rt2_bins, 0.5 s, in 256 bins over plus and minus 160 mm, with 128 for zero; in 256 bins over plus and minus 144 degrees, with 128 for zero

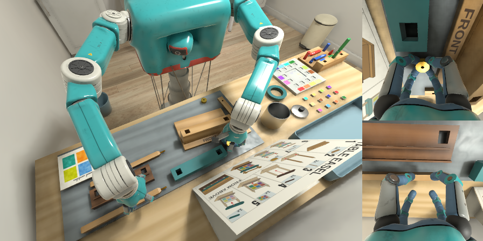R 625 -376 73, 0 -1 -100, 63 77 -1, 45, tips 0 -29 123, 29 0 123, 0 29 123, -29 0 123. L 560 7 25, 0 0 -100, -65 -76 0, 21, tips 0 17 122, 17 0 122, 0 -17 122, -17 0 122. Base. Camera 772 -273 646, -52 19 -83, 37 93 -2

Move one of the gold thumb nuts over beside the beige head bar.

0 128 128 128 128 128 128 163 128 128 128 128 128 128 128 128 128 128 128 128 133 141 153 128 128 128 242 128 128 128 128 128 128 128 128 128 128 128 128 128 128 128
